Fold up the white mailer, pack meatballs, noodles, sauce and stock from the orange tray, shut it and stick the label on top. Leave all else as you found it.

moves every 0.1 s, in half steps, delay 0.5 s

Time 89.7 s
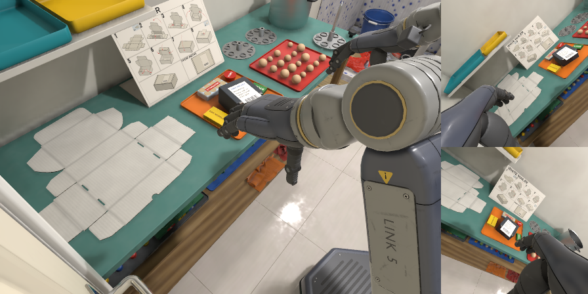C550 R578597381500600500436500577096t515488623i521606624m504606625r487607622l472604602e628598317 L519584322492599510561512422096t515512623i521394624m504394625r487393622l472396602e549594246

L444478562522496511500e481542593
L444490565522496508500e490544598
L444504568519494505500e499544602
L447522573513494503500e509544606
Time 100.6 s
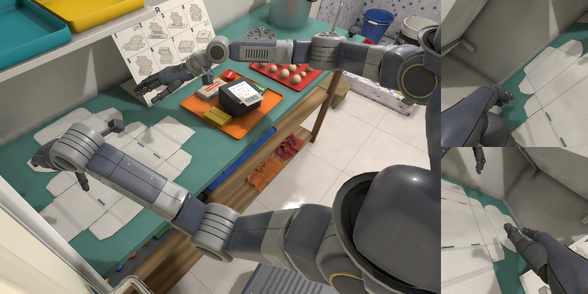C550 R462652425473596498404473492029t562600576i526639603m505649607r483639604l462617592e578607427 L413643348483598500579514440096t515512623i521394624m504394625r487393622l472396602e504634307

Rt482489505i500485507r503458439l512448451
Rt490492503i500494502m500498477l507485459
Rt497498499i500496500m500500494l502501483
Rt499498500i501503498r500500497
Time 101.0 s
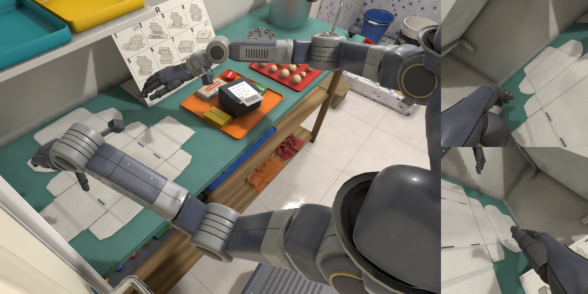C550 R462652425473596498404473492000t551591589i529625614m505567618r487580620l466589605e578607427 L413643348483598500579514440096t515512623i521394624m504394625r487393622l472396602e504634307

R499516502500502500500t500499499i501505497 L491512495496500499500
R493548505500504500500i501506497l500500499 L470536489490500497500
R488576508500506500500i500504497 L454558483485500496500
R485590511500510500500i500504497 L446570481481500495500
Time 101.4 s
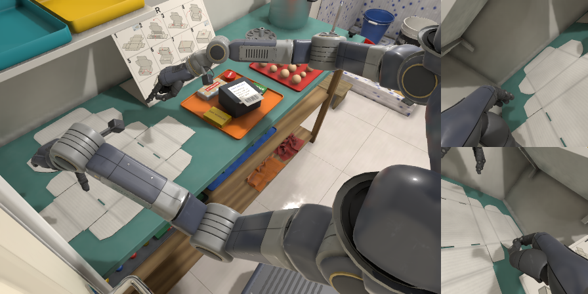C550 R462652425473596498404473492000t533579595i528605624m505540565r490538560l478537556e578607427 L413643348483598500579514440096t515512623i521394624m504394625r487393622l472396602e504634307

R490586510500508500500i500504497e471528466 L446574481481500495500
R495572506501506498500i501504497 L451572483481502495500
R500554503i501504497 L462566487484502494500
R501538498502502501500i501504497 L476558491488500498500
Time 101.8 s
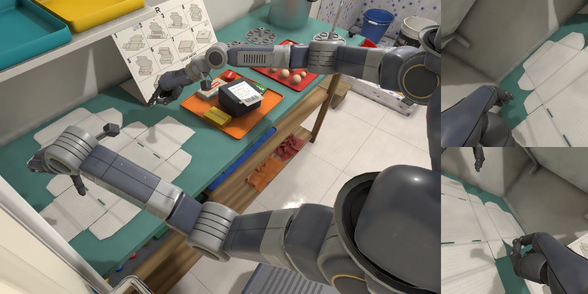C550 R460662427473596498404473495000t533578594i528606624m505540564r490537559l478537554e576612424 L407651346485599493579508439096t515512623i521394624m504394625r487393622l472396602e501631306

R501528498i500504497 L489546494493500499500
R503520500i500504497 L498534499
R504512498i500504497 L501524498
R505510497i500503497 L504520498
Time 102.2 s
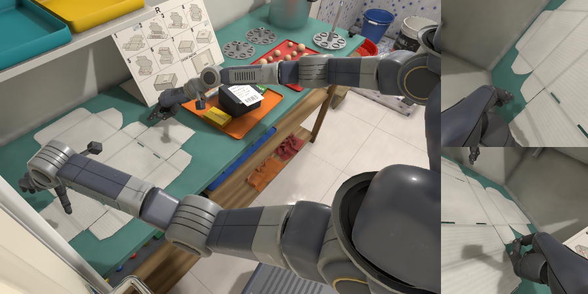C550 R458679429474597500403474500000t533578594i528606624m505540564r490537559l478537554e571618417 L396667342491597479579494438096t515512623i521394624m504394625r487393622l472396602e492621306

L503514500
hold
Ri500498499
Ri501499499
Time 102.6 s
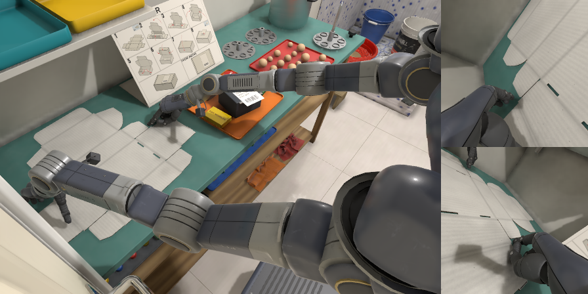C550 R458683429472596500404472500000t533578594i529609623m505540564r490537559l478537554e570620414 L395676341491597476578492438096t515512623i521394624m504394625r487393622l472396602e490618305

Ri500497501 Lm500498500
R503498497i500496502 L505502497
R504494495 L508500494
R516492490i500496502 L516498490
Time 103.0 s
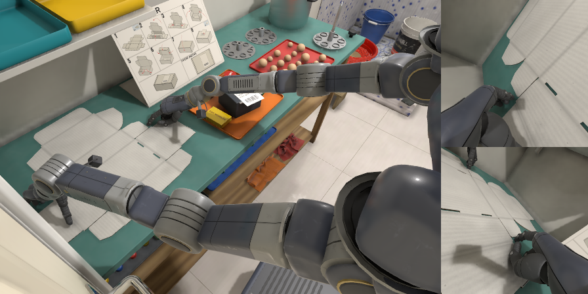C550 R458684429473596500404473500000t533578594i529613619m505540564r490537559l478537554e570621413 L394677341490597477579493438096t515512623i521394624m504395625r487393622l472396602e490618305

R535494482i501496502 L529498487
R560498471i501499501 L544498484
R580498460i501498501e581510533 L558498480
R593500450i500496501e592516524 L567498478m500501500
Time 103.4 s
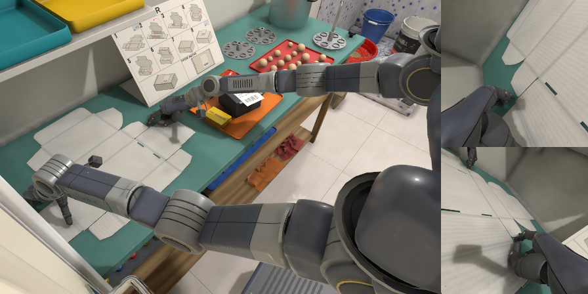C550 R458684429473596500404473500000t533578594i529612619m505540564r490537559l478537554e570620414 L395677341490597477579493438096t515512623i521394624m504393625r487393622l472396602e490619305

R600502445i500496502 L570500478
R600502445i499496502 L570500475i501501500
R598502444 L570500475
R596502447e590538463 L567500478
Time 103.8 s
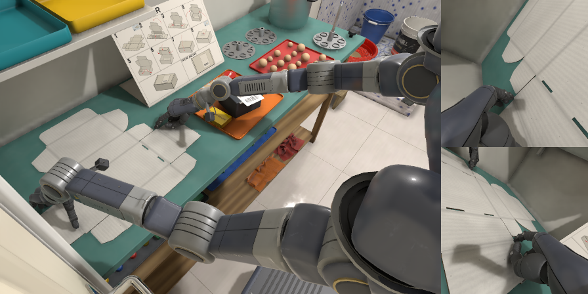C550 R470683423473596500404473500000t533578594i529611620m505540564r490537559l478537554e584622421 L403676338491597477579493439096t515512623i521393624m504393625r487393622l472396602e499630303

R589504452i500497501 L563500480i501501501
R571504460i500498501 L552500484i500502501
R551502469 L536500488i500501501
R531504481 L522500492
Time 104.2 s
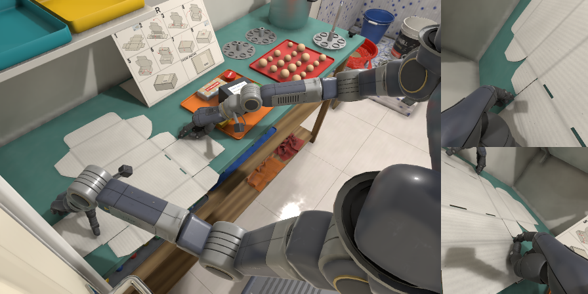C550 R492683411472596500404472501000t533578594i529609621m505540564r490537559l478537554e608632417 L418676333490597477579493438096t515512623i521394624m504393625r487393622l472396602e512642298

R514504493
R504502498i501498500
hold
hold
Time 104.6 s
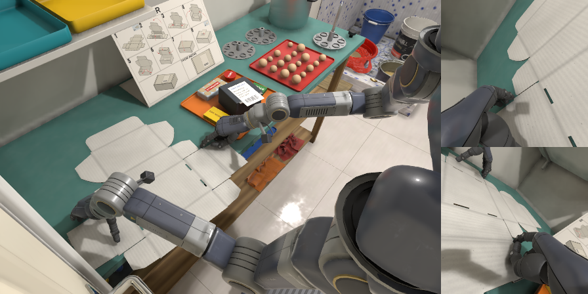C550 R507683403472596500404472501000t533578594i528609622m505540564r490537559l478537554e624638409 L430676329491597477579493439096t515512623i521394624m504393625r487393622l472396602e521648295

R493488515502502504500 L503482503
R483476530501504511500 L507464511i500501500r500503500l500502501
R476486535500506516500i500500501 L519468515501508498500t500495502i500503501m500502501
R475504531500506516500i500502500 L530484514505514497500t500490503i500504501m500503501r500504500l500503502
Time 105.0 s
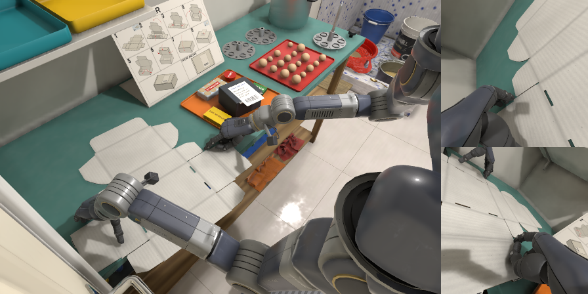C550 R509683402473596500404473500000t533578594i529610621m505540564r490537559l478537554e626638408 L431676329491597476579492439096t515512623i521396625m504393625r487393622l472396602e522648294

R485506519 L537494512507518495500t500498501i500498499m500501500
L540498512507518495500t500491502i500503501m500504500r500504500l500503502
R500498500502502501500 L540500512507518495500t500500499i500501499m500502499l500501500
L540500512507518495500t500498499i500504499m500504499r500505500l500503502
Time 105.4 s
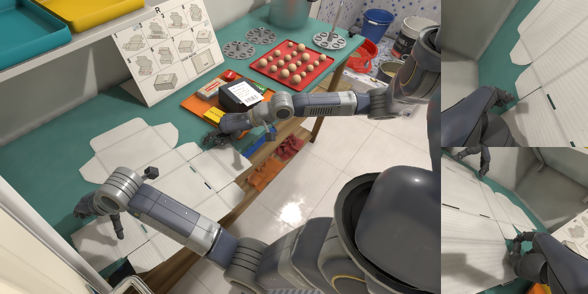C550 R505680407466594501406466503000t533578594i529608622m505540564r490537559l478537554e625637409 L433671331491597477577492437096t515511623i521400626m504394625r488396622l472397603e521647295

L541500513507518495500i500499499m500504500l500502501
L540500515505518494500t500497499i500499498m500506500r500505500l500503501
L540500515505520494500t500497500i500503499m500506500r500503500
L541500513507520495500t500495500m500505500r500504500
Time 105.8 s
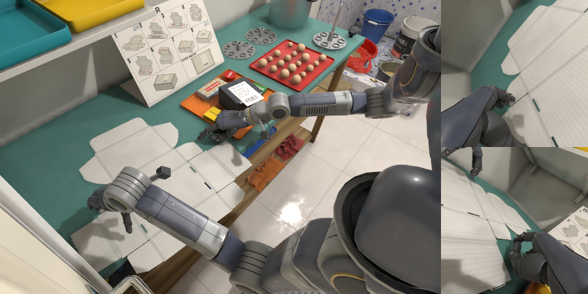C550 R503681410462593502407462505000t533578594i529610622m505540564r490537559l478537554e624637409 L441671335491598483567493426088t515502626i521401626m504398626r488400622l472401605e525649293

L540500512507518495500i500505500m500505500l500502501
L540502512507518495500t500491501i500503501m500502501r500505500l500504502
L540500515507518495500t500497500i500504500m500503500r500503500
L540500515507518495500t500494500i500504500r500505500l500505502
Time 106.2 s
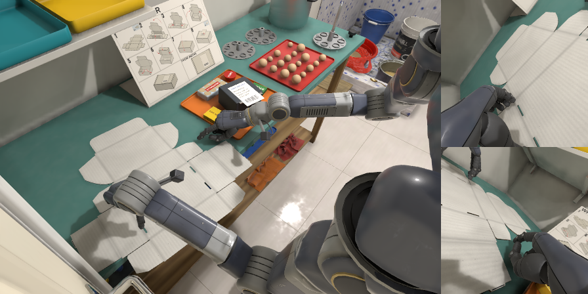C550 R503681410462593502408462505000t533578594i529610622m505540564r490537559l478537554e624638409 L450671339493599489555494417082t515501624i521404625m504404625r488405622l472405607e528651291

L541500513507518495500t500486499i500508500m500504499
L540500512505518497500t500497500i500505500m500505500r500505500l500504500
L537504512504518495500i500504500m500505500l500503500
L532506511505516494500i500501500m500504500
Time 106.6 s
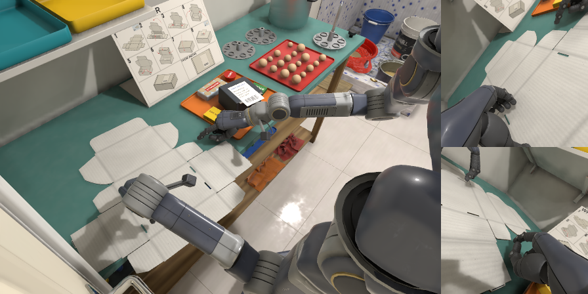C550 R503681410462593502408462505000t533578594i529610622m505540564r490537559l478537554e624638409 L460671343496600495541497409069t515494625i521410625m504409625r488410622l472409609e531652289

L521514507505510497500
L510524500
L504528498500500500500
L501526498
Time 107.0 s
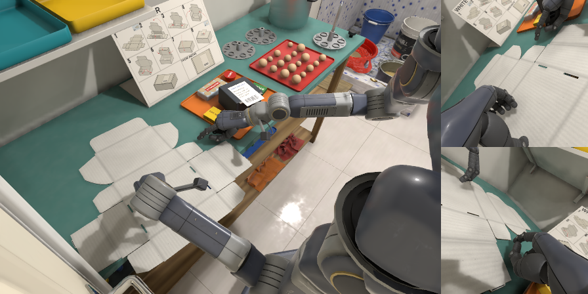C550 R503681410462593502408462505000t533578594i529610622m505540564r490537559l478537554e624638409 L467672346498600499529500404058t515488624i521416625m504414625r488415622l472414609e534653288

L501518498
hold
Lt500498500
hold
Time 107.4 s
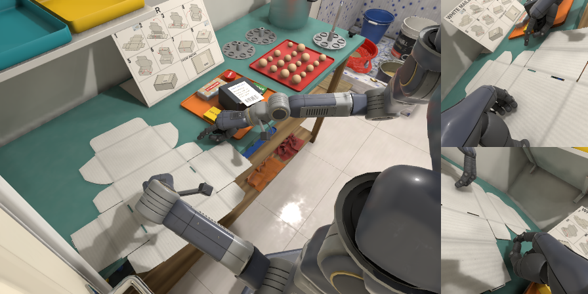C550 R503681410462593502408462505000t533578594i529610622m505540564r490537559l478537554e624638409 L470676347499600501525501403059t515490624i521417625m504416625r488416622l472414609e537653286

Lt499497500
Li500498500
R498500499
Lt499496500
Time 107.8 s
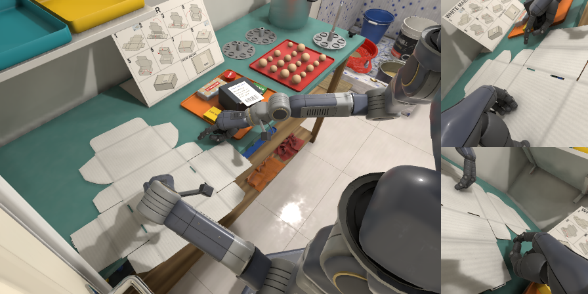C550 R503681410462593502408462505000t533578594i529610622m505540564r490537559l478537554e624638409 L470676347499600501525501403060t515492624i521418625m504416625r488416622l472414609e536653286

R498500499
hold
Lt499495501
Li500498500m500501501
L501516496505500504500
L505516494511500512500
L506516492517500517500t499496500i500501500
L505516491520502519500t500493500i500504500m500501500
L505516491520502519500t500489499i500506500m500502499
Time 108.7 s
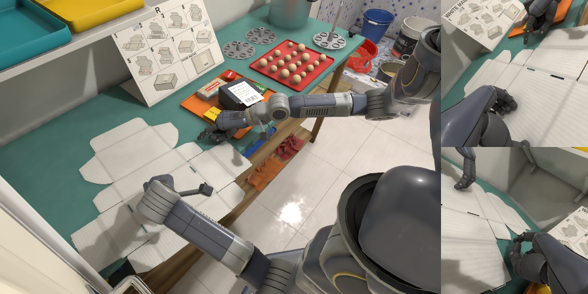C550 R503682410462593502408462505000t533578594i529610622m505540564r490537559l478537554e623638409 L470676347499600501525501403059t515491624i521417625m504416625r488416622l472414609e536653287

L504518493519500518500t500487499i500506500m500503499
R495500496 L502518494515500513500t500489500i500503500m500502500
R491500492500498500500 L500518497511500509500t500492500i500502500
R486502489 Lt500495500i500499500m500499500
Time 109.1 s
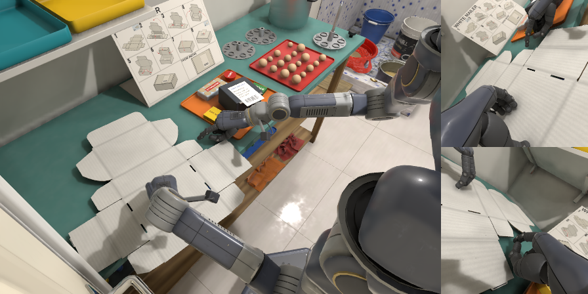C550 R503681410462593502408462505000t533578594i529610622m505540564r490537559l478537554e623638409 L471676347487599511524513404060t515492625i521417625m504417625r488416622l472414609e543654282

R481504485t500499501 Lt500496500m500498500
R483498483 Lt500497500i500498500
R490490487 Lt500497500
R496482489i500501499 L497520503501502498500t500498500
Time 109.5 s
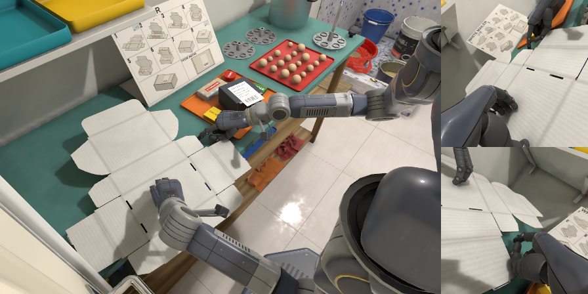C550 R502681409462592502408462504000t533579594i529610622m505540564r490537559l478537554e623638409 L471675346477595520522525406055t515489624i521420625m504419625r488416622l472414609e550655277

R496480486 L495520503496502492500i500497500
R491480482500502497500i502503498 L493520505492500488500
R485478477499504492500i504504498 L493520505487500484500
R479480472499506489500 L495520503486502483500t500498501
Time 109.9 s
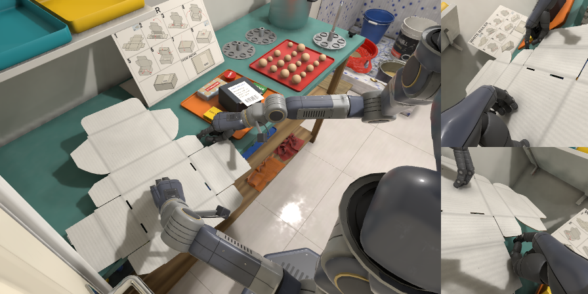C550 R500680407462593502407462504000t533578594i527608622m505540564r490537559l478537554e620640407 L471675346477595520522525406056t515491624i521421625m504417625r488416622l472414609e551655277

R474486471500510487500 L495520503487502481500
R472486474500512487500i502501500 L496520502488500483500
R469488475499510486500 L497520500489500485500
R469488472498510483500i501501500 L498520499490500490500
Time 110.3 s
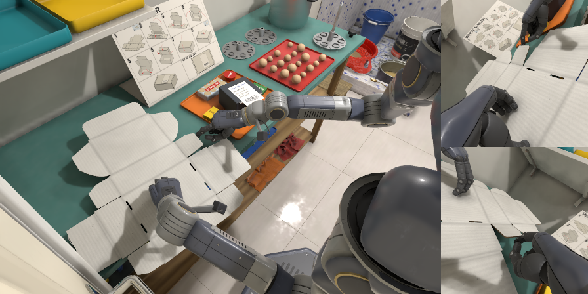C550 R499675404464593502407464507000t533578595i527608621m505540564r490537559l478537554e619642404 L471676347485598513524516404058t515491624i521419625m504417625r488416622l472414609e545654281

R469482469498512483500
R467482468499512486500
R465490466496510489500i500502500
R467500468498508493500
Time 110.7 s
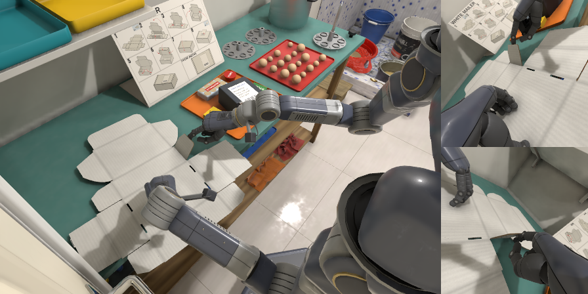C550 R493673398475597503404474515000t533578595i530610621m505540564r490537559l478537554e608644402 L470676347497600503525503403058t515491624i521419625m504418625r488416622l472414609e537653286

R472508474
R481508485500500500500i500503499
R492504494i500502499
R498502499
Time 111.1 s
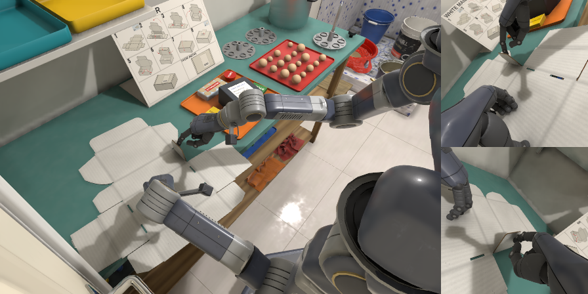C550 R487670391486599503404486524000t533578595i530610621m505540564r490537559l478537554e593641405 L470676347499600500525501403058t515491624i521419625m504418625r488416622l472414609e536653287

hold
Ri500501499
hold
Ri500499500
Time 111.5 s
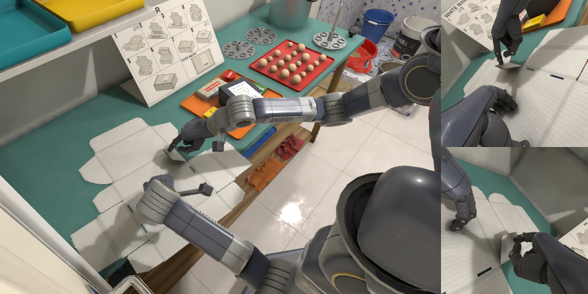C550 R483671388488599503404487525000t533578595i529613621m505540564r490537559l478537554e587640404 L470676347499600500525501403058t515491624i521419625m504418625r488416622l472414609e536653287

R500502500i500497500
Ri500496501
Ri500497501
hold
Ri500497501
R503498500501502498500i500498501 L501514496i500498500
R515482504498514496500i500498501e496496505 L500496497t500499500i500497500m500498500r500499500l500499500
R531464507498522493500i501500500 L496476502501502498500t500501500i500496500m500497500r500498500l500498500
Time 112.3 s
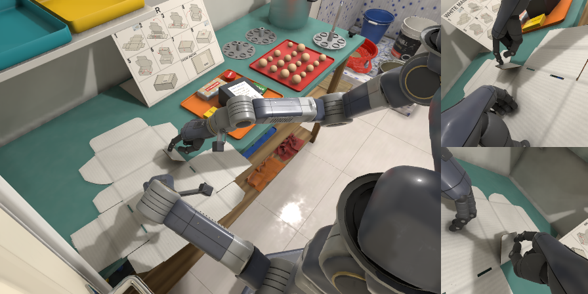C550 R483672388487599503404487525000t533578595i529610621m505540564r490537559l478537554e588640404 L470676347499600500525501403058t515491624i521419625m504418625r488416622l472414609e536653287

R551460495504510495500 L484472513503516497500t500503500i500496500m500497500r500497500l501499500
R569462479508494499500i500501500 L475482521502530494500l500498500
R579466470510486500500i500502500e554518488 L471494526502536494500
R583468465511482499500e560518484 L470500527502534494500l500499500
R583474459513482500500e557520477 L474506522502526494500
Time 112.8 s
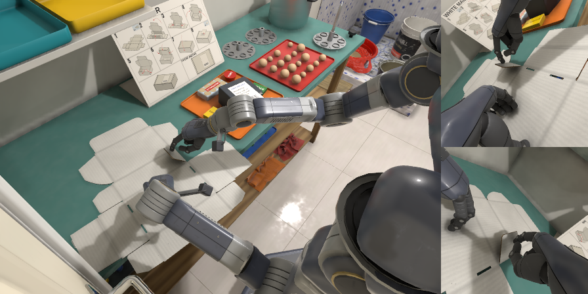C550 R485669389490599503406489532000t533578595i528607622m505540564r490537559l478537554e588640404 L470676347500600500525500403059t515490624i521417625m504416625r488416622l472413609e535653287

R576484451514482501500e558522470 L483510514501518496500
R564504438515484504500e553520464 L494514508
R552520424516488506500e544512474 L499520502
R545526418516490508500e527498499 L503528497
